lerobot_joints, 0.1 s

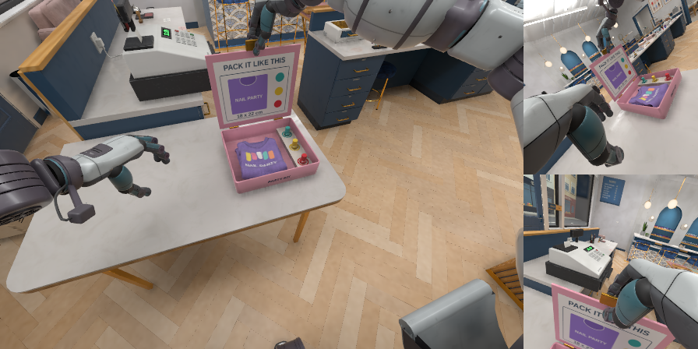R joints 114 57 -79 99 67 -53 55, 861 -248 378, 21 33 -92, 98 -4 20, 18, tips 21 39 153, 29 77 155, 6 77 155. L joints 107 70 -93 138 41 -41 51, 579 124 226, 24 -20 -95, -75 59 -31, 70, tips 21 -13 153, 30 -103 154, 6 -103 154. Torso joints 468. Base. Head -20 52. Camera 193 -26 621, 58 -21 -79, -34 -94 0
{"right_j1.pos": 113.7, "right_j2.pos": 57.4, "right_j3.pos": -79.4, "right_j4.pos": 98.6, "right_j5.pos": 67.4, "right_j6.pos": -52.8, "right_j7.pos": 54.8, "right_grip.pos": 15, "right_thumb_x.pos": 21.3, "right_thumb_y.pos": 39.4, "right_thumb_z.pos": 153.5, "right_index_x.pos": 29.5, "right_index_y.pos": 77.4, "right_index_z.pos": 155.3, "right_middle_x.pos": 5.7, "right_middle_y.pos": 77.2, "right_middle_z.pos": 154.8, "left_j1.pos": 107.2, "left_j2.pos": 70.0, "left_j3.pos": -93.5, "left_j4.pos": 138.2, "left_j5.pos": 41.4, "left_j6.pos": -40.9, "left_j7.pos": 50.5, "left_grip.pos": 58, "left_thumb_x.pos": 21.5, "left_thumb_y.pos": -12.9, "left_thumb_z.pos": 153.1, "left_index_x.pos": 29.9, "left_index_y.pos": -102.7, "left_index_z.pos": 154.4, "left_middle_x.pos": 5.8, "left_middle_y.pos": -102.9, "left_middle_z.pos": 154.0, "t1.pos": 467.7, "forward.pos": 0.0, "left.pos": 0.0, "turn_left.pos": 0.0, "pan.pos": -20.0, "tilt.pos": 51.9}

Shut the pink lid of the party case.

{"right_j1.pos": 112.5, "right_j2.pos": 60.1, "right_j3.pos": -78.7, "right_j4.pos": 103.3, "right_j5.pos": 64.4, "right_j6.pos": -51.3, "right_j7.pos": 57.4, "right_grip.pos": 14, "right_thumb_x.pos": 21.1, "right_thumb_y.pos": 38.7, "right_thumb_z.pos": 153.2, "right_index_x.pos": 30.3, "right_index_y.pos": 75.5, "right_index_z.pos": 154.3, "right_middle_x.pos": 5.7, "right_middle_y.pos": 77.2, "right_middle_z.pos": 154.9, "left_j1.pos": 107.2, "left_j2.pos": 70.0, "left_j3.pos": -93.5, "left_j4.pos": 138.2, "left_j5.pos": 41.4, "left_j6.pos": -41.0, "left_j7.pos": 50.6, "left_grip.pos": 59, "left_thumb_x.pos": 21.7, "left_thumb_y.pos": -12.9, "left_thumb_z.pos": 153.0, "left_index_x.pos": 29.9, "left_index_y.pos": -102.5, "left_index_z.pos": 154.4, "left_middle_x.pos": 5.8, "left_middle_y.pos": -102.8, "left_middle_z.pos": 154.1, "t1.pos": 467.6, "forward.pos": 0.1, "left.pos": 0.0, "turn_left.pos": 0.0, "pan.pos": -19.9, "tilt.pos": 51.9}
